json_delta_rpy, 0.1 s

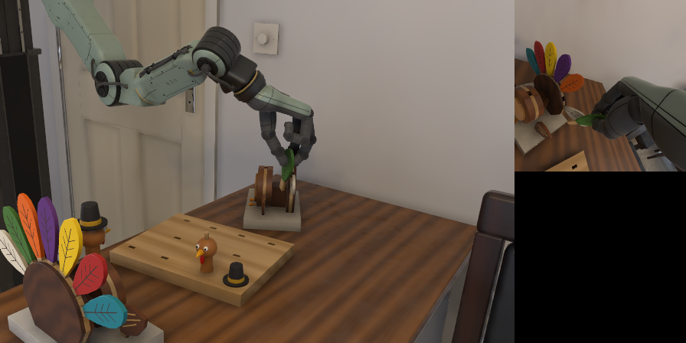R 766 -235 193, 14 8 -99, 84 52 16, 1, tips 19 44 148, 31 63 150, 8 65 150, -14 51 67. Camera 925 -1183 477, -22 92 -32, 97 24 4

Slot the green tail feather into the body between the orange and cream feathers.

{"arm": {"position": {"x": 1.8, "y": 3.7, "z": 4.0}, "rotation": {"roll": 1.4, "pitch": 1.3, "yaw": -3.1}, "grip": 0.00}}
